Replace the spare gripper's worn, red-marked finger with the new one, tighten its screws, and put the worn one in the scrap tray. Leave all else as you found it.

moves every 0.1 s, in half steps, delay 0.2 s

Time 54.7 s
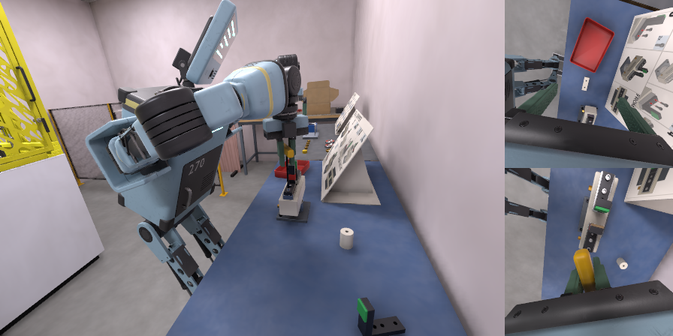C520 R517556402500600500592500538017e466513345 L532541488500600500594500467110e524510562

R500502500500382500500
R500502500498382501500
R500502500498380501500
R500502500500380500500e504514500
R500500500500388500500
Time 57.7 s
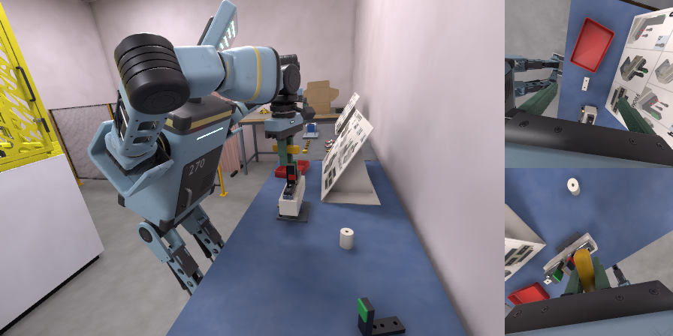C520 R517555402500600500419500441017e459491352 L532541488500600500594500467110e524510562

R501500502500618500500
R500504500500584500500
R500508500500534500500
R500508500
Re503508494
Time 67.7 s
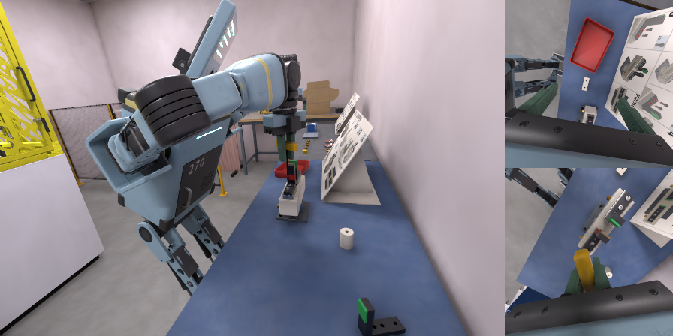C520 R517553404500600500594500534017e465505348 L532541488500600500594500467110e525510562

R502500504500606500500
R502500504500606500500
R500502504500608500500
R500500504500610500500
R500500504500610500500
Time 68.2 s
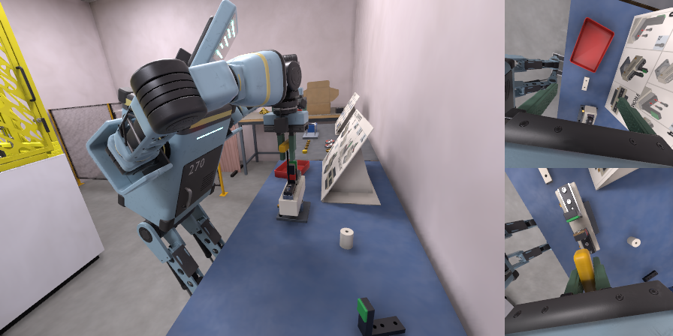C520 R518553405500600500578500437017e464501350 L532541488500600500594500467110e525510562

R502500504500610500500e491470514
R502500504500610500500
R502500504500612500500
R502502504500608500500
R502500504500610500500e490468519
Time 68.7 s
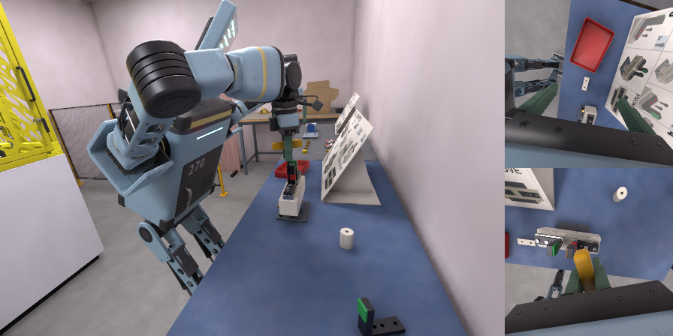C520 R518554406500600500484500401017e462494353 L532541488500600500594500467110e525510562

R500500504500610500500
R500500504500610500500
R500502504500610500500
R502500504500610500500e487464527
R502500504500610500500
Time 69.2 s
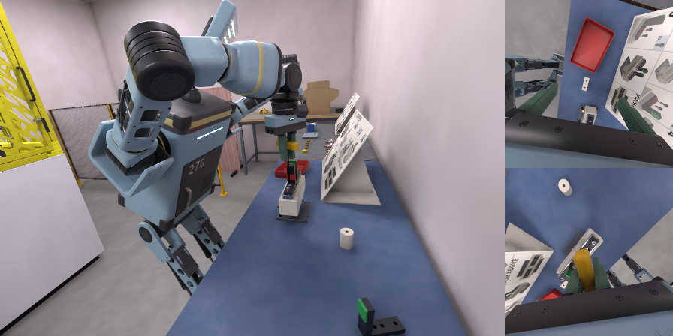C520 R518554407500600500407500463017e460486359 L532541488500600500594500467110e525510562

R502500504500606500500
R501500502500568500500
R500498500502526499500
hold
hold
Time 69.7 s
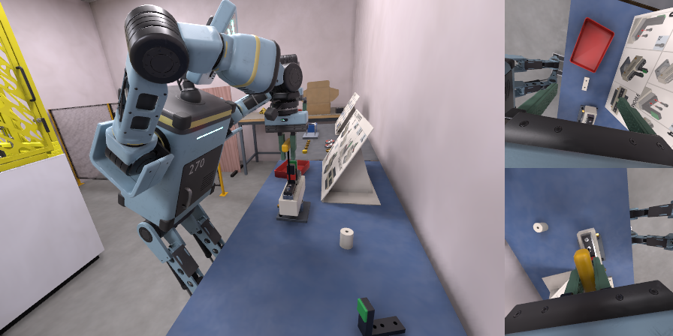C520 R519554408500600500406500535017e458479364 L532541488500600500594500467110e525510562

R500506500
R500510500e506510495
R500510500498500501500e509514491
R500508500e508514489
hold
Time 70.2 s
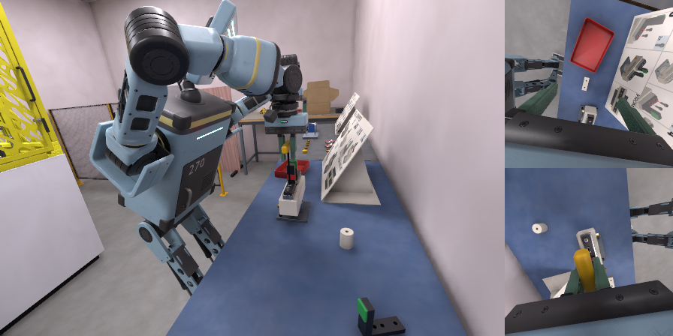C520 R518556408500600500406500535017e459481363 L532541488500600500594500467110e525510562

hold
hold
R500502500500452500500e510532472
R499504498500404500500
R499506498500388500500
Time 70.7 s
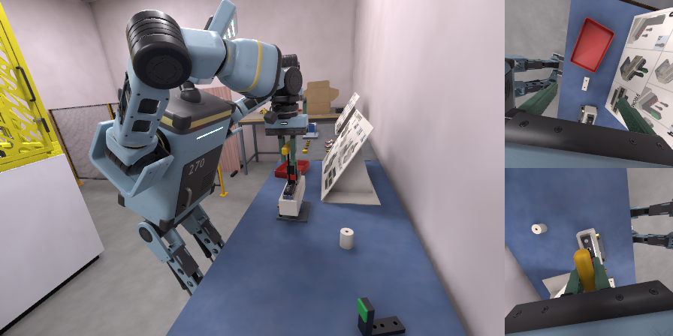C520 R518556408500600499402500521017e460485360 L532541488500600499594500467110e525510562

R499506498500386500500
R500506500500384500500
R502502499500384500500
R502502499500386500500e510528488
R500502500500388500500
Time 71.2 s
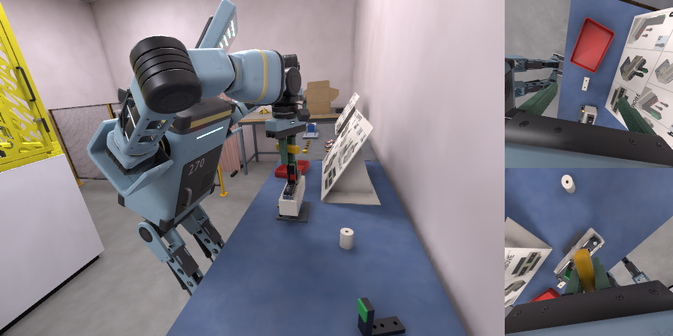C520 R518557408500600500435500424017e464495354 L532541488500600500594500467110e525510562

R500502500500386500500
R500502500500384500500
R500502500500386500500e509526491
R500502500500386500500
R500502500500390500500e504514495
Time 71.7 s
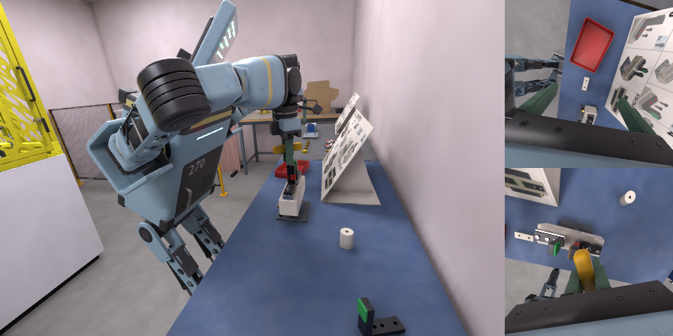C520 R519556408500600500536500407017e466502351 L532541488500600500594500467110e525510562

R500502500501394502500e504508500
R500502500501394502500
R500502500500390500500
R500502500500386500500e506522495
R500502500501386502500
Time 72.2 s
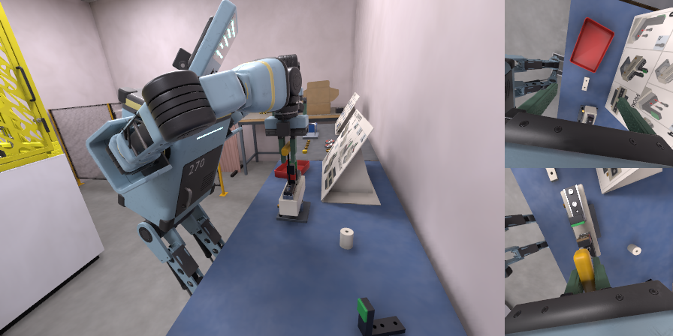C520 R519556408500600500599500484017e468507350 L532541488500600500594500467110e525510562

R500502500501386502500
R498502501500386500500e506516499
R498502501500386500500
R498502501500386500500
R500502500499384503500
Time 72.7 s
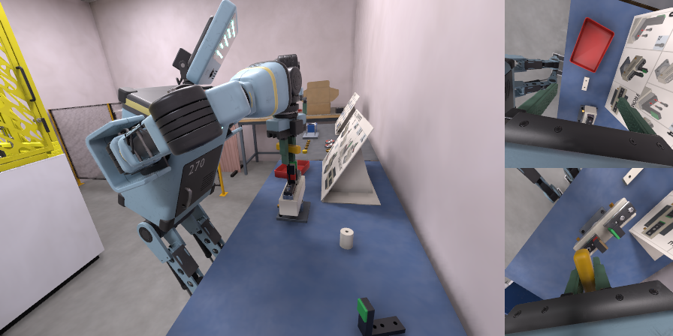C520 R519556408501600500561500579017e470512349 L532541488500600500594500467110e525510562

R500502500499386503500e507516501
R500502500501386502500
R498502501500390500500
R498502501498424501500
R500502500498468501500
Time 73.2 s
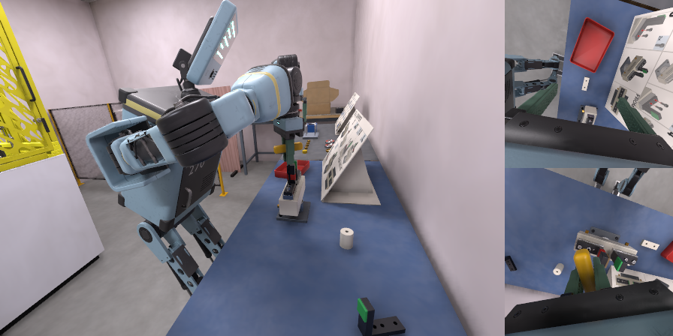C520 R519556408500600500459500591017e472518349 L532541488500600500594500467110e525510562

hold
hold
R500496500500508500500
R500490500500516500500
R500490500500532500500
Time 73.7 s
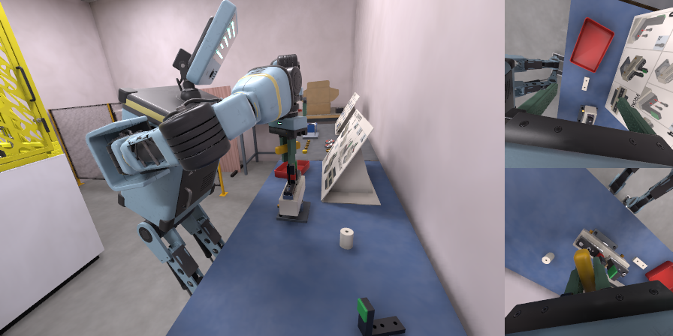C520 R519556408500600500449500586017e472518349 L532541488500600500594500467110e525510562

R500496500500552500500e496482502
R500502500500578500500
R500502500500600500500
R499502498500610500500
R500500500500612500500e494482501
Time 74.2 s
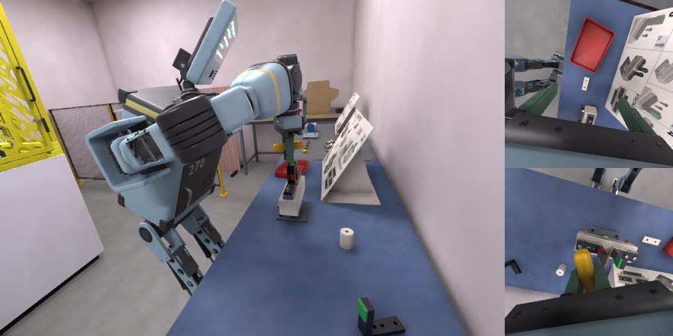C520 R519555408500600500506500600017e471515349 L532541488500600500594500467110e525510562

R498498501500612500500
R500498500500612500500e491478500
R500500500502612499500
R500500500502614499500
R499502498500612500500e492480502
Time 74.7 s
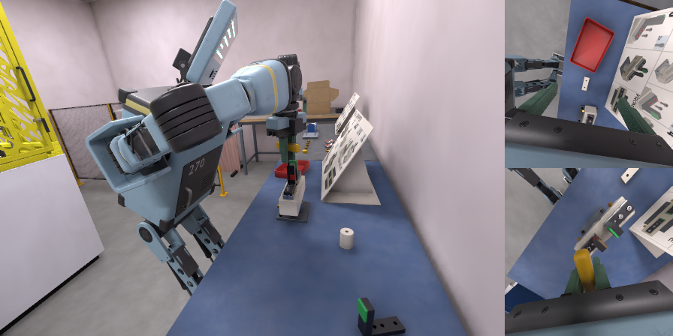C520 R519555408500600500590500543017e469509349 L532541488500600499594500467110e524510562

R500498500500614500500
R498498501500612500500e492474506
R498500501500612500500
R500500500500612500500
R500500500502612499500e491472509
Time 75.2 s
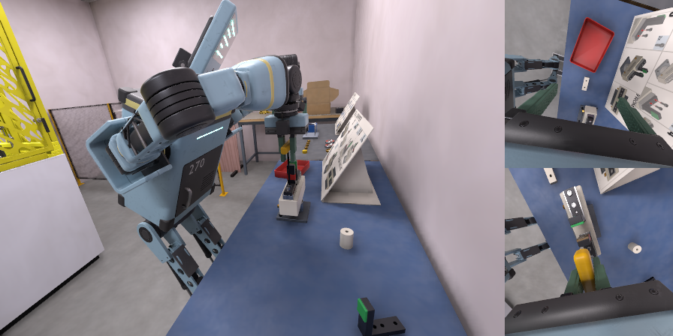C520 R518555408500600500581500442017e467503350 L532541488500600500594500467110e525510562

R500498500500614500500
R500498500500614500500
R501500502500614500500e490472512
R500500500500612500500
R500498500500612500500
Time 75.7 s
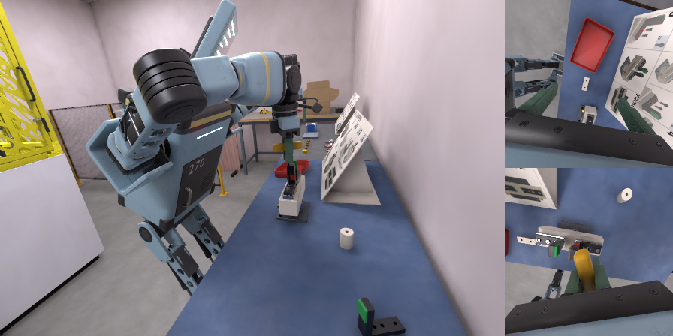C520 R518556408500600500488500401017e464496353 L532541488500600500594500467110e525510562

R500498500500612500500e489468517
R500500500500614500500
R500500500500612500500
R500500500500610500500
R500500500502606499500
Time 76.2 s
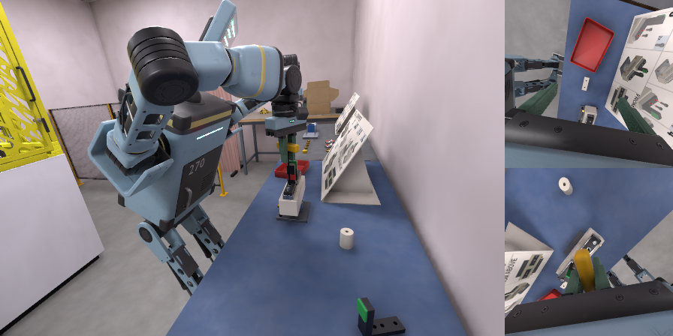C520 R518556408500600499407500462017e461488357 L532541488500600500594500467110e525510562

R500504500500566500500
R500508500
R500508500500504500500
hold
hold
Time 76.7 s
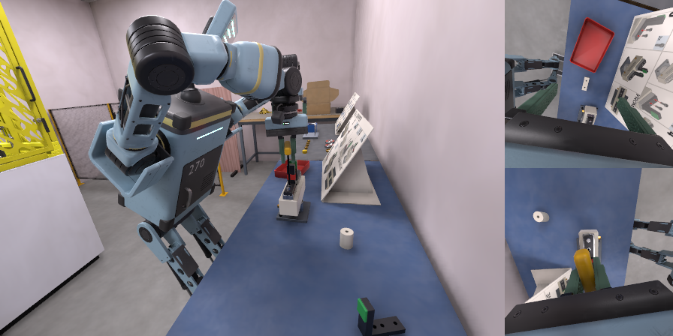C520 R518557408500600499401500513017e460485360 L532541488500600500594500467110e525510562

hold
R500502500500450500500e516538474
R500504500500400500500
R501504497501382502500
R502502499501380502500
R500504500500380500500
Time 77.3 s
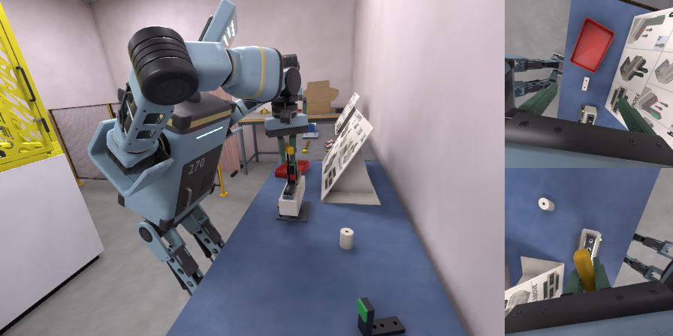C520 R518556408500600500406500466017e463493355 L532541488500600500594500467110e525510562

R500504500500380500500
R500504500500380500500e507528487
R500504500500380500500
R500504500500380500500
R500504500501382502500e505526488
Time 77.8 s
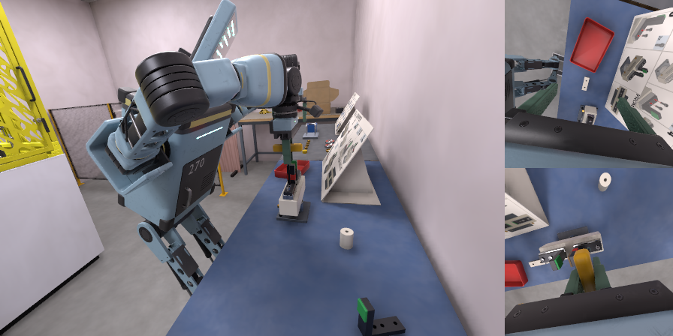C520 R518556408500600499490499400017e466501351 L532542488500600500594500467110e525510562

R502502499503386501500e503516494
R500502500502390499500e502512495
R500502500500390500500
R500502500500386500500
R500502500501382502500e506522495
